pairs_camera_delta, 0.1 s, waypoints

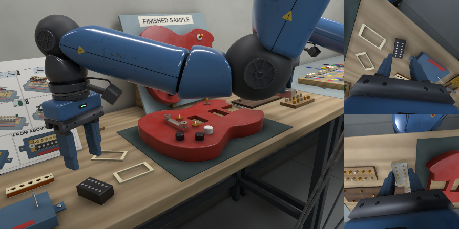R 396 -94 865, 4 94 35, -73 27 -63, 37. L -176 82 486, 5 94 35, -50 32 -80, 48. Base. Camera 340, -5 -94 -35

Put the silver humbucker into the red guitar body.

R: position x=-50 y=+6 z=-9 rotation rx=-0.2 ry=-2.4 rz=-1.0 grip=-7 | L: position x=-1 y=+0 z=+1 | base forward=+0 left=+0 turn_left=+0.0
